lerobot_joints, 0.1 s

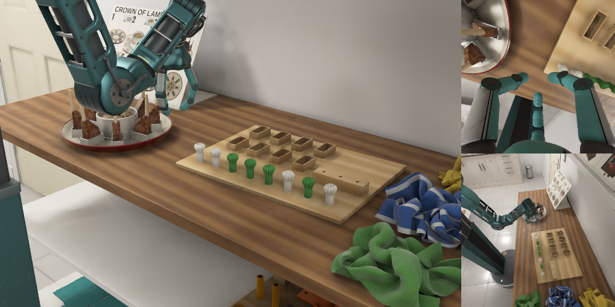R joints -4 12 112 42 -110 120, 428 94 1000, -1 0 -100, -10 -99 0, 39, tips 0 -28 153, 24 14 152, -24 14 152. Torso joints 806. Base. Camera -402 -833 1415, 68 61 -40, 66 -75 -1
{"j1.pos": -4.1, "j2.pos": 12.3, "j3.pos": 111.6, "j4.pos": 42.2, "j5.pos": -109.9, "j6.pos": 120.2, "grip.pos": 27, "thumb_x.pos": 0.0, "thumb_y.pos": -28.0, "thumb_z.pos": 152.5, "index_x.pos": 24.1, "index_y.pos": 13.9, "index_z.pos": 152.3, "middle_x.pos": -24.3, "middle_y.pos": 14.1, "middle_z.pos": 152.3, "t1.pos": 806.3, "forward.pos": 0.0, "left.pos": 0.0, "turn_left.pos": 0.0}

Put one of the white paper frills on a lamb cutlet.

{"j1.pos": 4.3, "j2.pos": 11.1, "j3.pos": 106.1, "j4.pos": 41.6, "j5.pos": -106.0, "j6.pos": 113.7, "grip.pos": 27, "thumb_x.pos": 0.0, "thumb_y.pos": -27.2, "thumb_z.pos": 152.5, "index_x.pos": 24.3, "index_y.pos": 13.8, "index_z.pos": 152.2, "middle_x.pos": -24.0, "middle_y.pos": 13.7, "middle_z.pos": 152.2, "t1.pos": 806.3, "forward.pos": 0.1, "left.pos": 0.0, "turn_left.pos": 0.0}
